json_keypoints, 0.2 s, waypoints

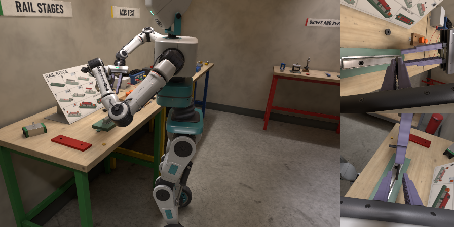R 399 -15 161, 0 71 -71, 100 0 0, 28. L 400 35 176, 0 -71 -71, 0 -71 71, 5. Base. Camera -37 1278 588, 7 -92 -38, -99 -9 5
{"right": {"points": [399.6, -100.2, 245.8, 375.2, -15.1, 161.1, 423.7, -15.2, 161.1]}, "left": {"points": [400.0, 120.1, 260.4, 399.7, 26.2, 184.5, 399.7, 44.2, 166.5]}, "base": [0.0, 0.0, 0.000]}

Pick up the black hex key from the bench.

{"right": {"points": [399.6, -127.8, 262.6, 375.5, -44.4, 176.2, 424.0, -44.4, 176.3]}, "left": {"points": [399.3, 120.2, 260.7, 399.2, 28.3, 182.9, 399.2, 42.5, 168.8]}}
